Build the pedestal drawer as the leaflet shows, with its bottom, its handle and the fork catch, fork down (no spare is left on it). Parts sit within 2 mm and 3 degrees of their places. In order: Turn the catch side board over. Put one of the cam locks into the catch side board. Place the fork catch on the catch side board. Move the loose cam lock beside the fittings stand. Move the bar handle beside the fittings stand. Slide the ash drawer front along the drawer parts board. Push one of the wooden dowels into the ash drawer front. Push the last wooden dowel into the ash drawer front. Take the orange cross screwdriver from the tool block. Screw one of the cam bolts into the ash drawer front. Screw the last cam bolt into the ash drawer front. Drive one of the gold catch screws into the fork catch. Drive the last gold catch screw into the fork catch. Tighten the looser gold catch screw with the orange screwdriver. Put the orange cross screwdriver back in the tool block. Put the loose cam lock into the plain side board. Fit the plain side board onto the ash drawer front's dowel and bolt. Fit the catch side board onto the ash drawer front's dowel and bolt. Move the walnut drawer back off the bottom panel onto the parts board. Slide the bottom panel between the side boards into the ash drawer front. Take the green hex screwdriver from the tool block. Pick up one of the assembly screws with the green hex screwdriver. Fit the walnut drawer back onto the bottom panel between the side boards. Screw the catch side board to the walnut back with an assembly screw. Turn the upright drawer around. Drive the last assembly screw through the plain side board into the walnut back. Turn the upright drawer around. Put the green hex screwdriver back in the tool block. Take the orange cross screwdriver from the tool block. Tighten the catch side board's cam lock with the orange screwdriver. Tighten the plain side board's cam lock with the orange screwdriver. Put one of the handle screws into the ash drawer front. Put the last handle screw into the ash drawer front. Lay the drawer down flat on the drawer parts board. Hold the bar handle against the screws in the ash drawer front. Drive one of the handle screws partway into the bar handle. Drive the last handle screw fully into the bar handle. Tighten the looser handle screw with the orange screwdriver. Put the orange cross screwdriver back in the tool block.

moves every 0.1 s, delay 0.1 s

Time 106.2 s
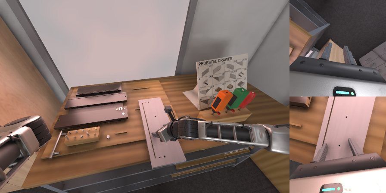C542 R520626326467582548581498559066e605566280 L364617247500600500424500435037e424566287

R501485497
R500474500
R500477500
R500484500
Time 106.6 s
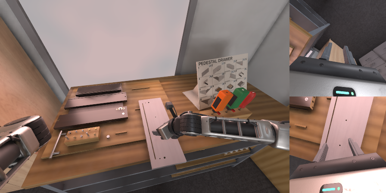C542 R520618325467583546581500559066e607562281 L364616247500600500424500435037e424566287

R500492501
hold
R500500500
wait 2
B500500507
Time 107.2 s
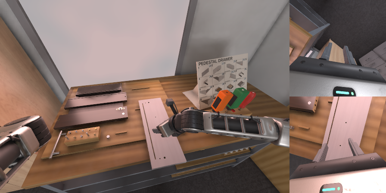C542 R520616325467583546581500559066e607562281 L364616247500600500424500435037e424566286

B500500519
B500500532
R499500500500499500500 B500500544
L500500499 B500500555
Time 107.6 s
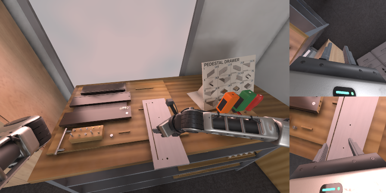C542 R520616325467583546581500559066e607562281 L364616247500600500424500435037e424566286

B500500564
B500500570
R499500500 L499501499 B500500573
B500500573
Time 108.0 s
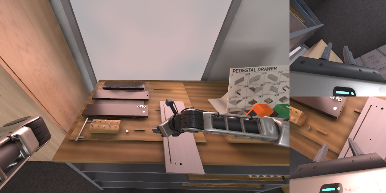C542 R520616325467583545581500559066e607562281 L364616247500600500424500435037e424566286

B500500572
B500500568
B500500561
B500500552
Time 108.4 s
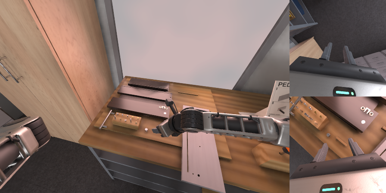C542 R519616325467583545581500559066e607562282 L364617246500600500424500435037e424567286

R501500500 B500500541
L501499501 B500500529
B500500516
R502501500 L501500502
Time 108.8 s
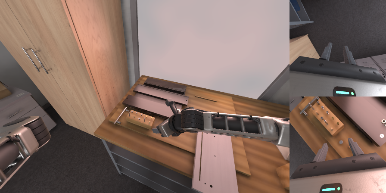C542 R520616325467583546581500559066e607562282 L364616247500600500424500435037e424566286

hold
hold
hold
hold
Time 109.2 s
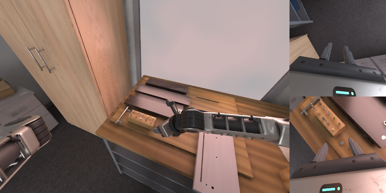C542 R520616325467583546581500559066e607561281 L364616247500600500424500435037e424566287

R498495502498501499460
R495490503496502498460
R490482506493503496471
R486476508491505495500
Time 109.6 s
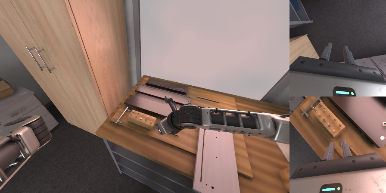C542 R518612327471586541582501557019e604560286 L364616247500600500424500435037e424566287

R481476512489506494500
R477482515487506493500
R472490518487506493500
R468497519487507493500
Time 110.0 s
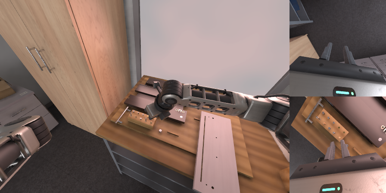C542 R510604332481594529587502550019e592558296 L364616247500600500424500435037e424566287

R467502520487507493500
R468506520488506493500
R471512519489506494500
R476516515489506494500
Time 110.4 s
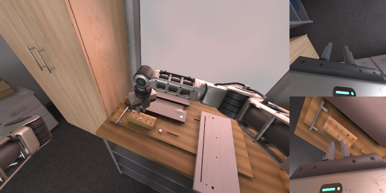C542 R495605341494599511591501541019e568555305 L364616247500600500424500435037e424566286

R484515510492505495500
R491511507496503497500
R497506504
R499502502500500500500
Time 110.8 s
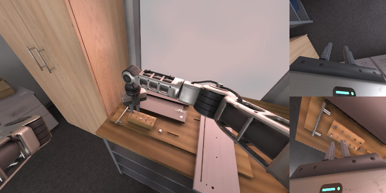C542 R489611345500600500594500535019e550555306 L364616247500600500424500435037e424566287

hold
R500500500
R500501500
R501506500
R501511499
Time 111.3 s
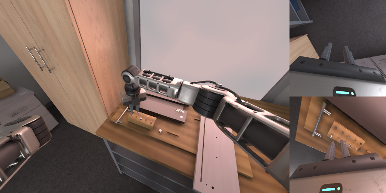C542 R489611345500600500594500535019e549555306 L364616247500600500424500435037e424566287

R501517499
R502520499
R501517499
R500513500
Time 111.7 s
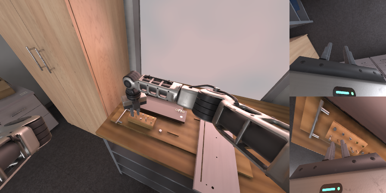C542 R489618344500600500594500535019e549558305 L364616247500600500424500435037e424566286

R500509500
R500506500e500499500
hold
hold
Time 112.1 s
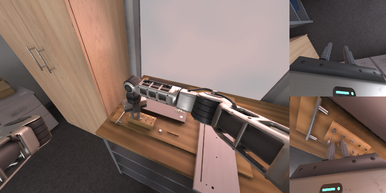C542 R489623344500600500594500535019e549559304 L364617247500600500424500435037e424566286

hold
R500500500500500500481
hold
hold
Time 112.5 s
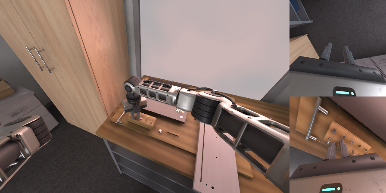C542 R489623344500600500594500535007e549559304 L364617247500600500424500435037e424566286

hold
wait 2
R500497500
R500492500
R500484500
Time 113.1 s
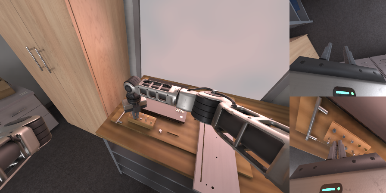C542 R489622344500600500594500535006e549559304 L364617247500600500424500435037e424566286

R501478500
R507473500
R516473500
R531481501
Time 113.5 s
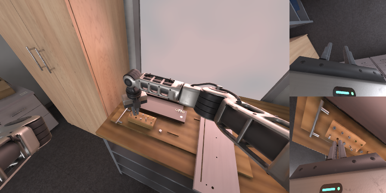C542 R491613344500600500594500535006e552556306 L364617247500600500424500435037e424566286

R543492500
R551498500500500500500e547499496
R554500500e548498492
R554501500e546498489
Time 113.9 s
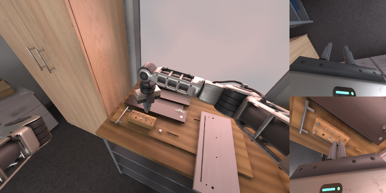C542 R511607345500600501594499535006e574554304 L364616247500600500424500435037e424566286

R554501500500500499500
R554501501
R554501501
R554501500501500500500
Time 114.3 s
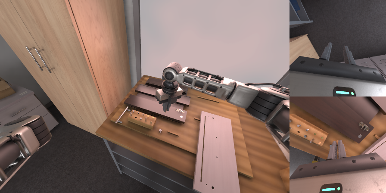C542 R532608345501600501594499535006e588553299 L364616247500600500424500435037e424566287

R554501500
R554500500
R554500501500500499500
R554501501e525489479
